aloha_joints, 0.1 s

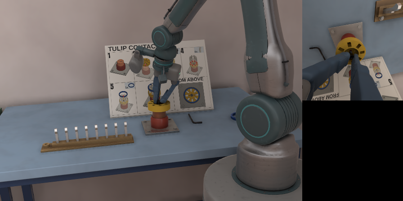R joints -30 6 129 -10 27 65, 440 209 107, 33 9 -94, 41 88 23, 10. Torso joints 69. Camera -712 408 491, 94 -14 -32, -16 -99 -4
[-0.515, 0.100, 2.244, -0.178, 0.466, 1.129, 0.11, 0.069]

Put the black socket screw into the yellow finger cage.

[-0.514, 0.102, 2.242, -0.177, 0.467, 1.127, 0.22, 0.069]
